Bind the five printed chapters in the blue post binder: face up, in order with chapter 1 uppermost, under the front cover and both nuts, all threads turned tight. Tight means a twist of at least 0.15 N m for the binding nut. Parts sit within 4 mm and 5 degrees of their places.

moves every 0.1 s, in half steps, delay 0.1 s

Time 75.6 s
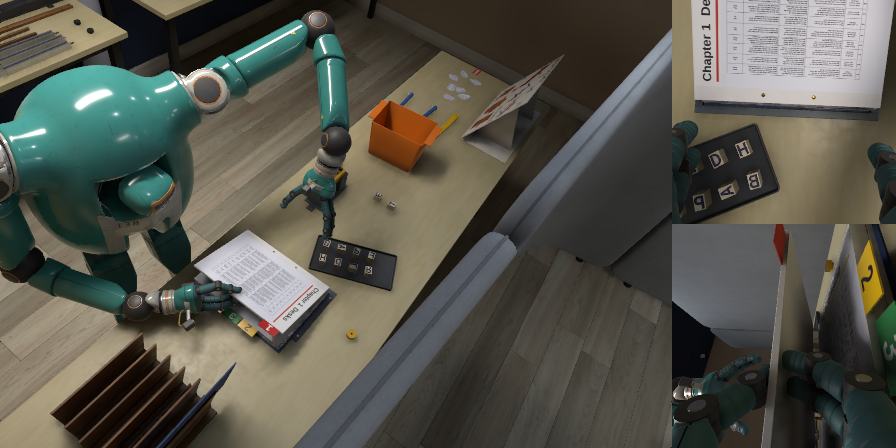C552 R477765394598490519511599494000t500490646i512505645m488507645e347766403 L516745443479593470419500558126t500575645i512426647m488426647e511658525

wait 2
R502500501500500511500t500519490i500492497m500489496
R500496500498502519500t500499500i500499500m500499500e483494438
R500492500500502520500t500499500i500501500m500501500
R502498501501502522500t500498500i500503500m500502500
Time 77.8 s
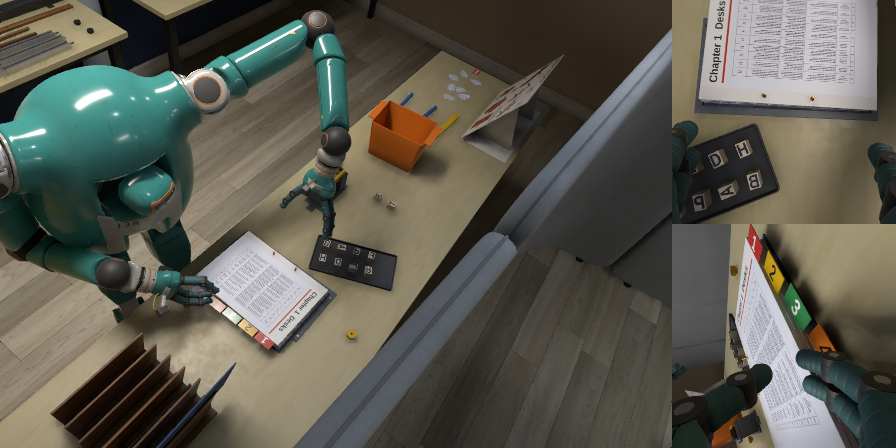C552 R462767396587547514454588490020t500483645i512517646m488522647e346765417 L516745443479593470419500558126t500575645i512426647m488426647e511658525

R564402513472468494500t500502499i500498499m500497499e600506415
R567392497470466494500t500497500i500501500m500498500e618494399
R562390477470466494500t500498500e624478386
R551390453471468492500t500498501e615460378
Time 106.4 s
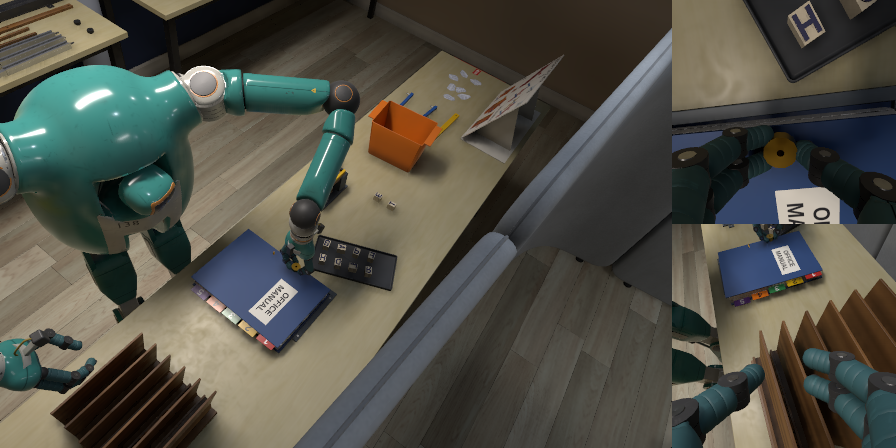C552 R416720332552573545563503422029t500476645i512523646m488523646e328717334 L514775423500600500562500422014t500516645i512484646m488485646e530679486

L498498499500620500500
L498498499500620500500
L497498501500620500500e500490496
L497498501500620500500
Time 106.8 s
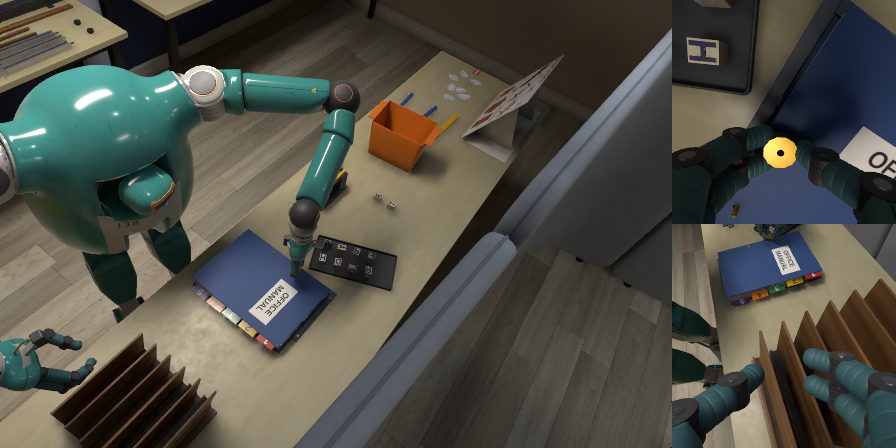C552 R416719332552573545563503422029t500476645i512523646m488523646e328717334 L513775423500600500478500402014t500516645i512484646m488485646e530678485

L497498501501620498500
L497498501498620499500
L497498501500620500500e500488496
L499498502500620500500
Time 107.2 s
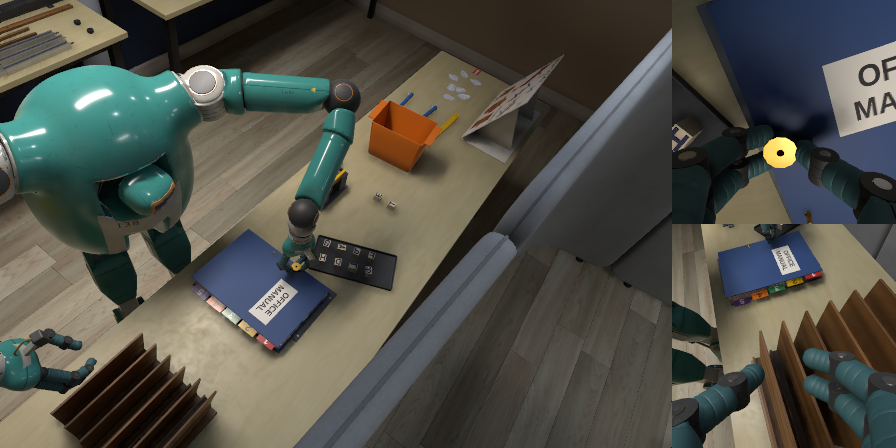C552 R416720332552573545563503422029t500476645i512523646m488523646e328717334 L513775423500600500410500456014t500516645i512484646m488485646e530677484

L499498502500620500500
L499498502500620500500
L499498502500620500500e500488496
L501498503500620500500
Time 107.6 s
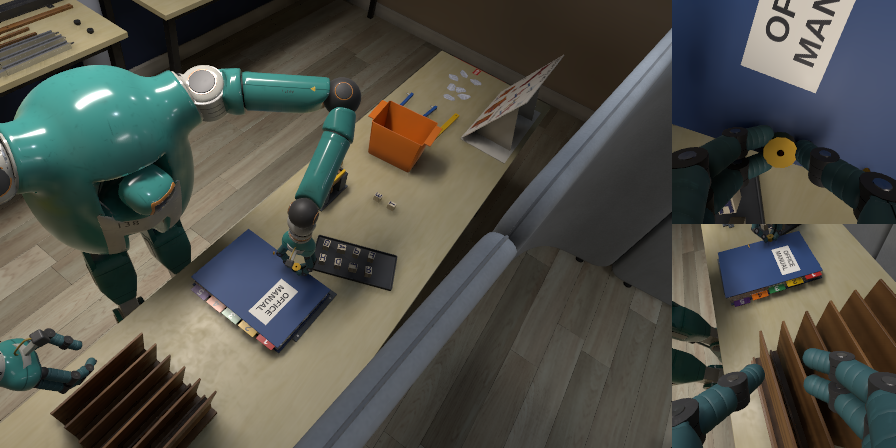C552 R416720332552573545563503422029t500476645i512523646m488523646e328717334 L513775424500600500410500543014t500516644i512484646m488485646e530675484

L501498503501620498500
L502498501501620498500t500486494i500511496m500512496
L502498501500620500500t500495498i500504499m500504499e498490495
L502498501500604500500t500501500i500499500m500499500
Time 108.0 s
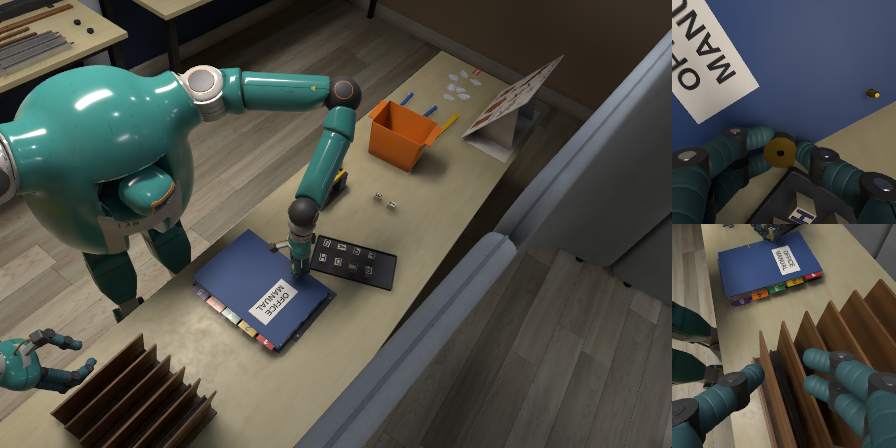C552 R416719332552573545563503422029t500476645i512523646m488523646e328717333 L513775424500600500477500597015t500516645i512484646m488484646e530674483

L500498500500522500500t500502500i500498500m500498500
L497500501500432500500t500503500i500497500m500497500
L497500501500388500500t500504500i500496500m500496500e501504503
L498500499500380500500
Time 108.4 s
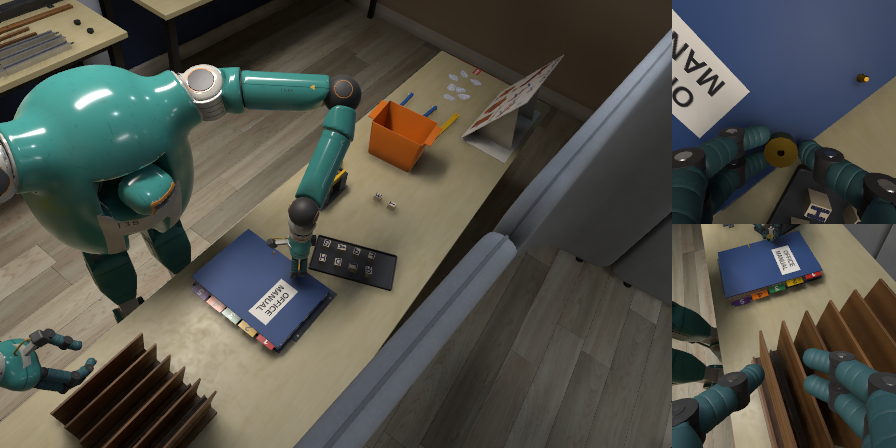C552 R416720332552573545562503422029t500476645i512523646m488523646e328717334 L513775424500600500473500596021t500519645i512481646m488481647e530673483

L497500497499380502500i500499500m500498499
L497500497499380502500t500501500i500499500e500506500
L498502499500380500500t500502500i500499500m500498500
L499500497500380500500
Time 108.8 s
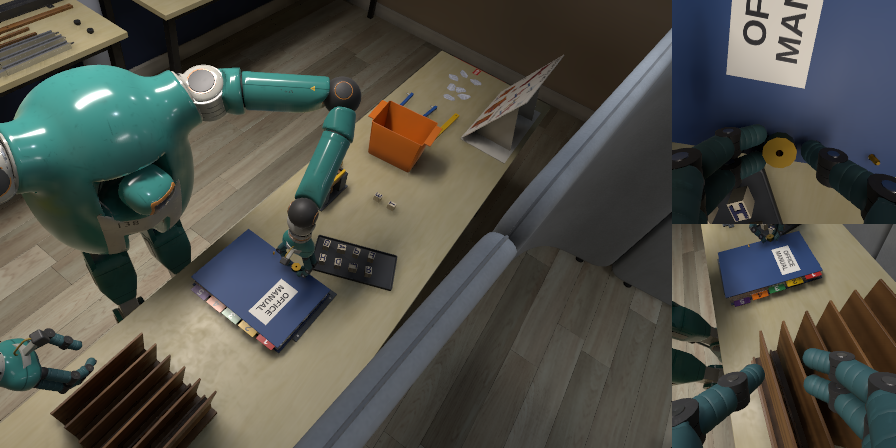C552 R416719332552573545563503422029t500476645i512523646m488523646e328717334 L513775424500600500408500539026t500522645i512479646m488478646e530674483

L501500498499380502500i500499500
L503500497500380500500e501504503
L501500498500382500500
L501500498500380500500
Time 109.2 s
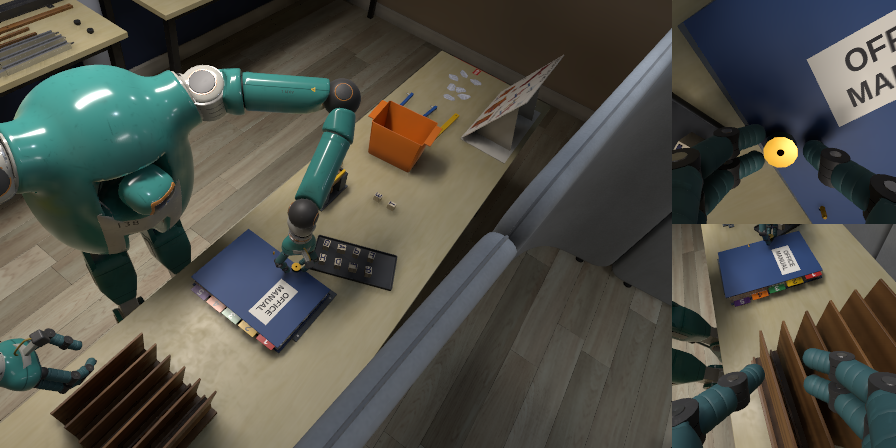C552 R416720332552573545562503422029t500476645i512523646m488523646e328717334 L513775423500600500412500452029t500524645i512478646m488477646e530676484

L503500499500380500500e501504503
L503500499500380500500
L503500499498380499500
L504498500498380499500e499502506
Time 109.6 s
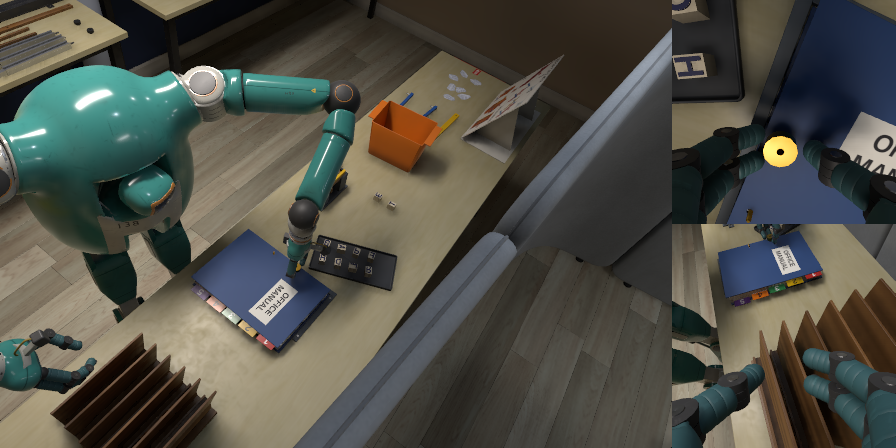C552 R416720332552573545563503422029t500476645i512523646m488523646e328717334 L513775423500600500482500402029t500524645i512477646m488477646e530678484

L504500502499380502500
L503500499499380502500
L501502503500382500500
L501500503500382500500e499502502
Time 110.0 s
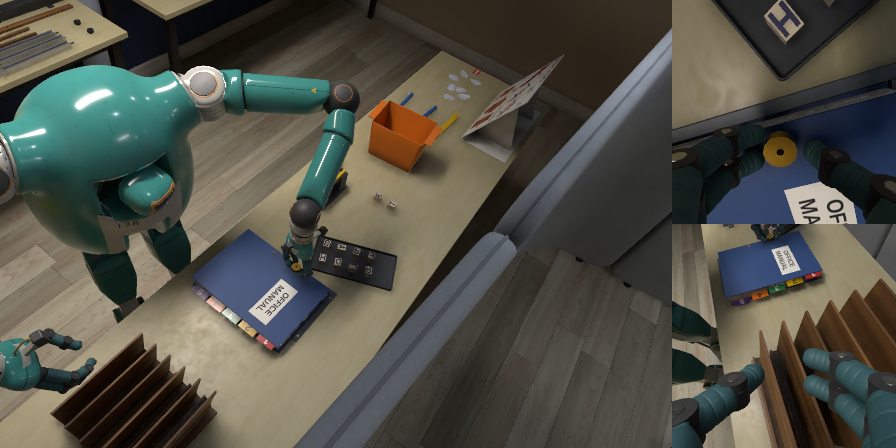C552 R416720332552573545563503422029t500476645i512523646m488523646e328717334 L514775423500600500566500425029t500524645i512477646m488477646e530679486

L501500503500380500500
L501500503500380500500
L498502504499380502500
L499498502499380502500t500497500i500504500m500504500e500502504
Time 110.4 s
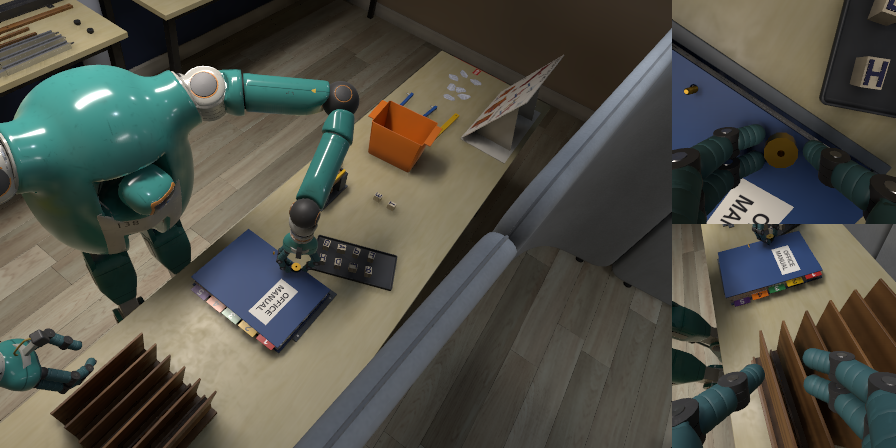C552 R416720332552573545562503422029t500476645i512523646m488523646e328717334 L514775424500600500600500504029t500524645i512477646m488477646e530680487

L499498502500380500500t500496500m500505500
L499500502500388500500i500504500
L499500502500430500500t500496500i500504500m500505500
L500500500500474500500t500496500i500504500m500505500
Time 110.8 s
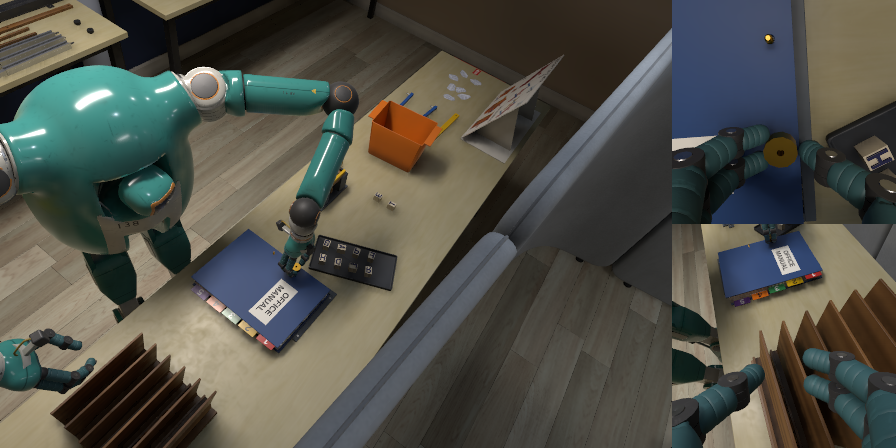C552 R416720332552573545563503422029t500476645i512523646m488523646e328717333 L514775424500600500564500577021t500520645i512481646m488481647e530682488

Li500499500m500500499
Lt500497499i500503499m500503499
L500500500500510500500t500490496i500509497m500509497
L500500500500550500500t500483492i500516494m500516494
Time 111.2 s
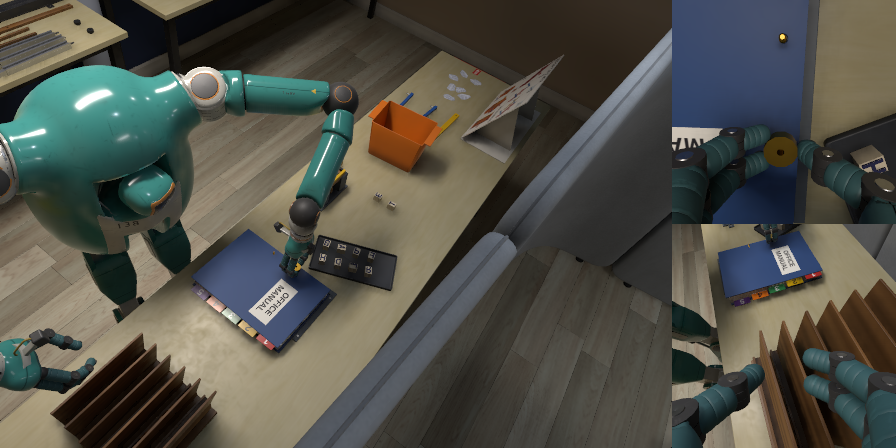C552 R416720332552573545563503422029t500476645i512523646m488523646e328717333 L514775424500600500561500579019t500518645i512482647m488482647e530682488

L501500498500594500500t500481491i500517493m500517493e500490496
L501500498500616500500t500481492i500516494m500516494
L501500498500620500500
L501500498500620500500e501492494
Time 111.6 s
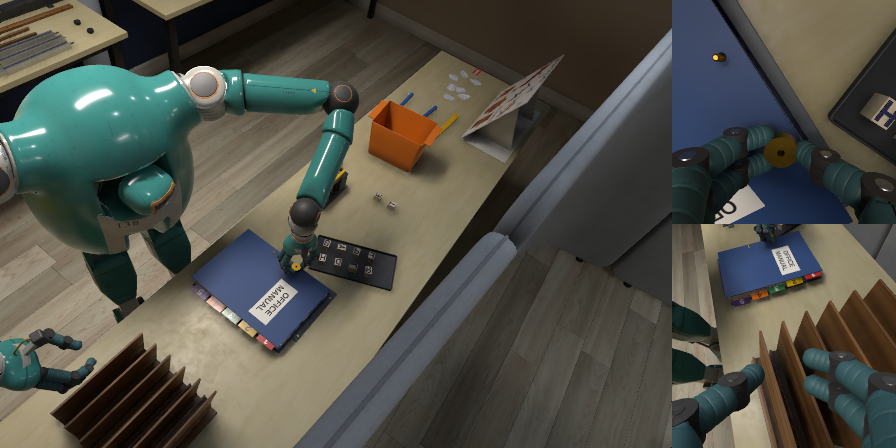C552 R416719332552573545563503422029t500476645i512523646m488523646e328717334 L514775424500600500598500522014t500516644i512484646m488485646e530681488

L501498498501620498500
L499500497501620498500
L499500497500620500500e501492494
L499498497500620500500
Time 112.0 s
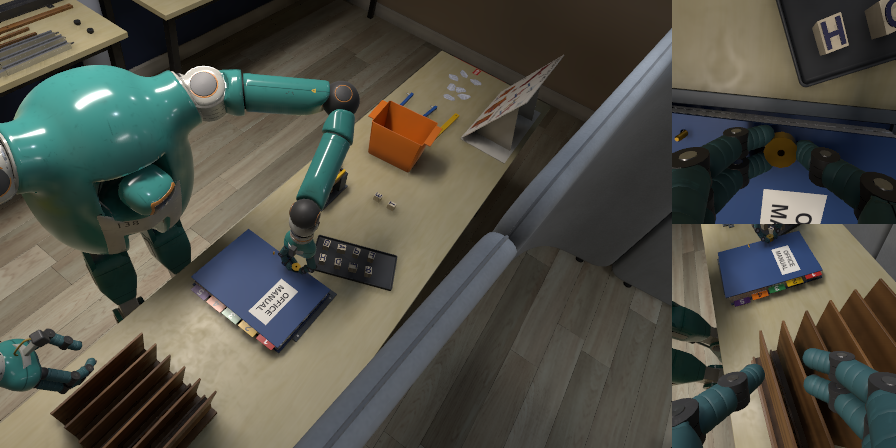C552 R416720332552573545563503422029t500476645i512523646m488523646e328717334 L514775423500600500578500438014t500516645i512485646m488485646e530680486

L499500497501620498500
L498500499501620498500
L498498499500620500500e501490494
L498500499500620500500
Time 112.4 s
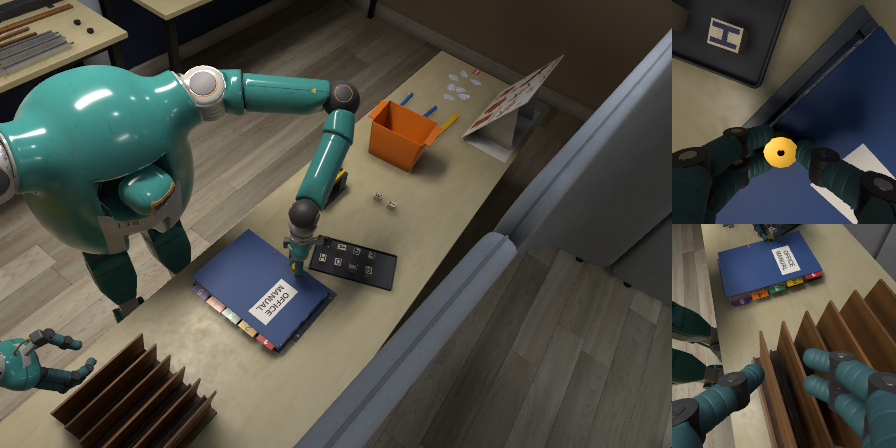C552 R416720332552573545563503422029t500476645i512523646m488523646e328717334 L513775423500600500500500400014t500516645i512484646m488485646e530679485

L497500501500620500500
L497498501500620500500e499490497
L497498501500620500500
L497500501500620500500
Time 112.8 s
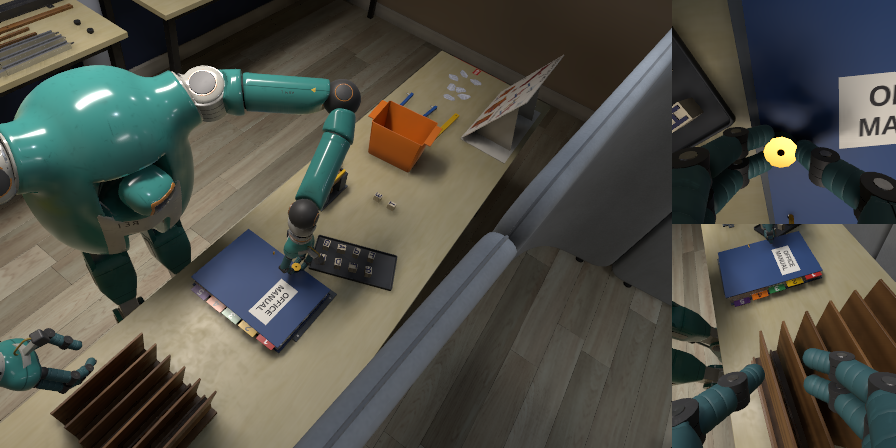C552 R416719332552573545563503422029t500476645i512523646m488523646e328717333 L513775423500600500422500438014t500516645i512484646m488485646e530677484

L497500501500620500500e500490496
L499498502500620500500
L499498502500620500500
L499500502500620500500
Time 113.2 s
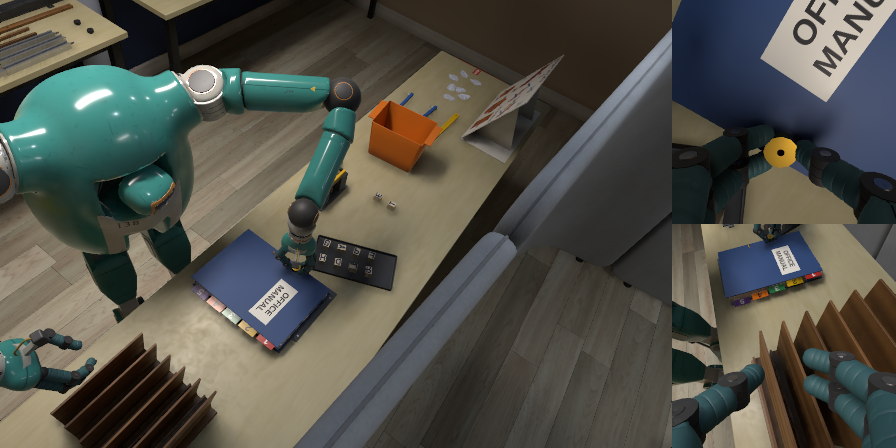C552 R416720332552573545563503422029t500476645i512523646m488523646e328717334 L513775424500600500402500522014t500516645i512484646m488485646e530675483

L501500503500620500500e499490497
L501498503500620500500
L501498503501620498500t500486494i500511496m500512496
L502498501501620498500t500495498i500504499m500504499
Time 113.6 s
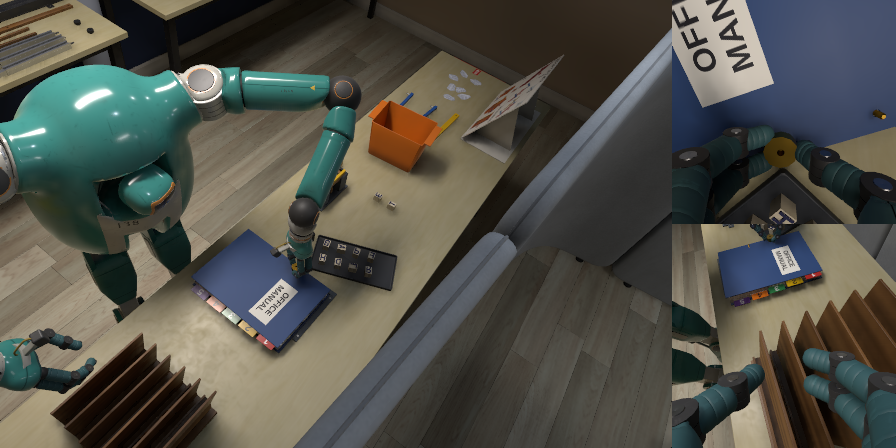C552 R416720332552573545562503422029t500476645i512523646m488523646e328717334 L513775424500600500456500590014t500516645i512484646m488485646e530674483

L502498501500604500500t500501500i500499500m500499500e500490496
L500500500500520500500t500502500i500498500m500498500
L497500501500432500500t500503500i500497500m500497500
L498500499499390502500t500504500i500496500m500496500
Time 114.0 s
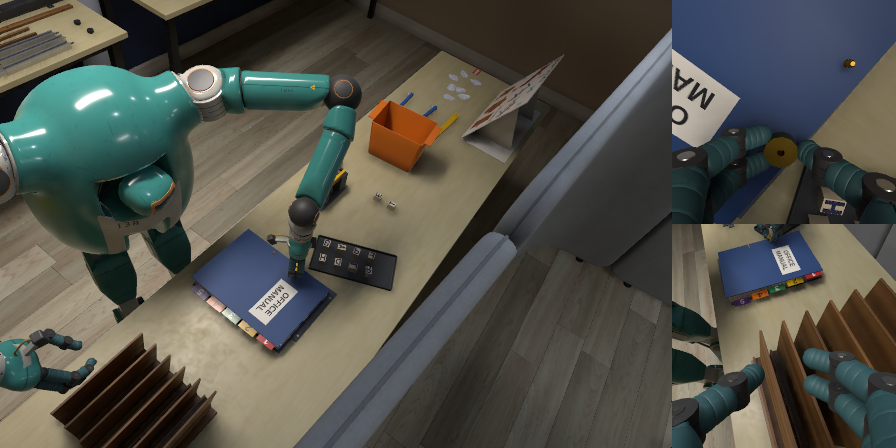C552 R416720332552573545563503422029t500476645i512523646m488523646e328717334 L513775424500600500494500600019t500519645i512482647m488482647e530673482

L498500499499382502500t500505500i500496500m500495500e499504502
L498500499500380500500m500496499
L499500497500380500500i500498500m500498500
L498502499499380502500
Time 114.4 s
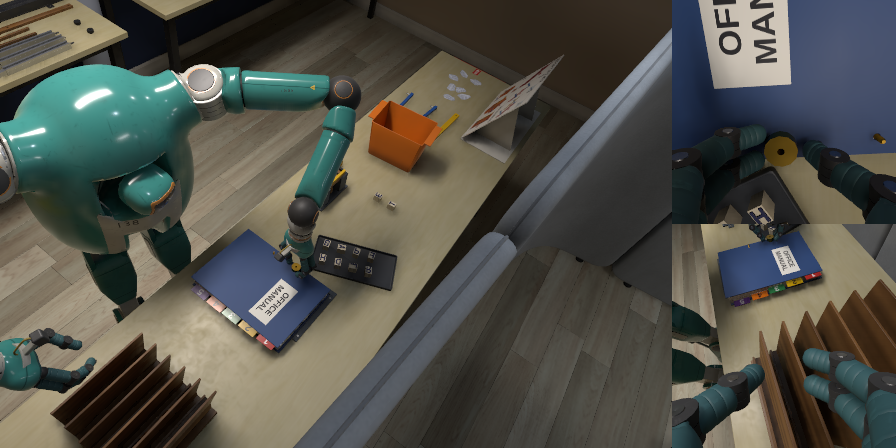C552 R416719332552573545562503422029t500476645i512523646m488523646e328717334 L513775424500600500419500559029t500524645i512478647m488477646e530674483

L500500496500380500500e502504501
L501500498500380500500
L502500496500380500500
L501500498499380502500e499504502
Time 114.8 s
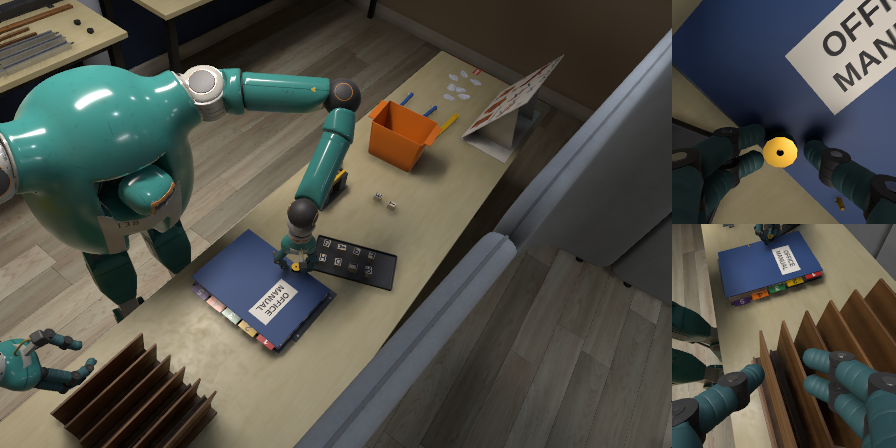C552 R416720332552573545563503422029t500476645i512523646m488523646e328717334 L513775423500600500404500474030t500524645i512477647m488477647e530676483

L501500498499380502500
L503500499500382500500
L503502499500382500500t500497501i500504500m500505500
L503500499500380500500t500496501i500505500e501504503
